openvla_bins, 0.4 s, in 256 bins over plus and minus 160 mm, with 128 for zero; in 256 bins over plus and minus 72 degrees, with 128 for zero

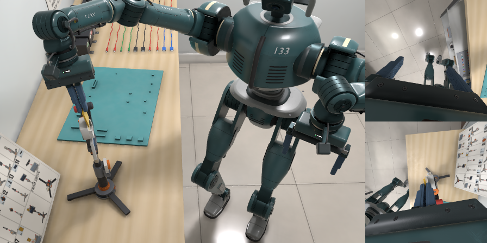R -252 -37 866, 16 83 53, -96 25 -10, 3. L 313 92 851, 0 70 71, -85 -38 37, 110. Base. Camera 1025, 0 -70 -71

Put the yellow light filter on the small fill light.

127 129 130 128 128 128 1 128 128 128 128 128 128 255 128 128 128
